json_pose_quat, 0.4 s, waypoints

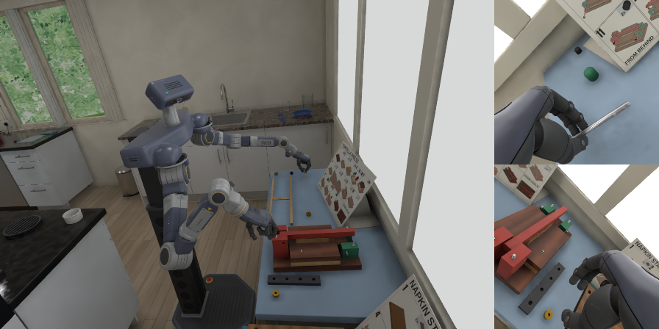R 412 -359 244, 0 0 -100, 98 17 0, 36, tips 14 21 124, 24 72 126, 6 72 126, -10 40 66, -21 39 60. L 609 475 48, 5 6 -100, -100 4 -4, 3, tips 15 -35 124, 23 -54 125, 7 -53 125, -10 -41 57, -21 -41 52. Base. Camera 529 -1106 887, -16 89 -43, 99 11 -13
{"right": {"position": [0.412, -0.359, 0.244], "rotation": [0.001, 0.643, 0.766, -0.001], "gripper": 0.036, "thumb": [0.014, 0.021, 0.124], "index": [0.024, 0.072, 0.126], "middle": [0.006, 0.072, 0.126], "ring": [-0.010, 0.040, 0.066], "little": [-0.021, 0.039, 0.060]}, "left": {"position": [0.609, 0.475, 0.048], "rotation": [0.037, -0.693, 0.720, 0.005], "gripper": 0.003, "thumb": [0.015, -0.035, 0.124], "index": [0.023, -0.054, 0.125], "middle": [0.007, -0.053, 0.125], "ring": [-0.010, -0.041, 0.057], "little": [-0.021, -0.041, 0.052]}, "base": [0.000, 0.000, 0.000]}

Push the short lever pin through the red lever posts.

{"right": {"position": [0.416, -0.356, 0.240], "rotation": [-0.003, 0.636, 0.771, 0.009], "gripper": 0.028, "thumb": [0.015, 0.025, 0.124], "index": [0.024, 0.067, 0.126], "middle": [0.006, 0.067, 0.126]}, "left": {"position": [0.607, 0.473, 0.054], "rotation": [0.032, -0.690, 0.723, 0.008], "gripper": 0.000, "thumb": [0.016, -0.048, 0.120], "index": [0.022, -0.047, 0.123], "middle": [0.006, -0.047, 0.122]}}
